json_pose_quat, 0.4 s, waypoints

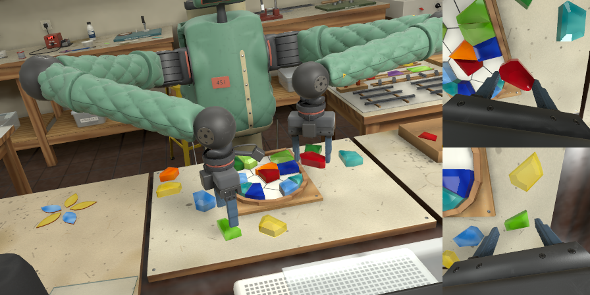R 815 -126 859, 0 0 -100, 98 20 0, 75. L 672 125 878, 0 0 -100, 45 89 0, 68. Camera 1546 -165 1371, -90 6 -43, 12 98 -13
{"right": {"position": [0.815, -0.126, 0.859], "rotation": [0.001, -0.632, -0.775, 0.002], "gripper": 0.075}, "left": {"position": [0.672, 0.125, 0.878], "rotation": [0.001, 0.233, 0.972, -0.002], "gripper": 0.068}}

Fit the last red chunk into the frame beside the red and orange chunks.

{"right": {"position": [0.815, -0.127, 0.858]}, "left": {"position": [0.640, 0.013, 0.884], "rotation": [0.001, 0.063, 0.998, -0.001], "gripper": 0.058}}
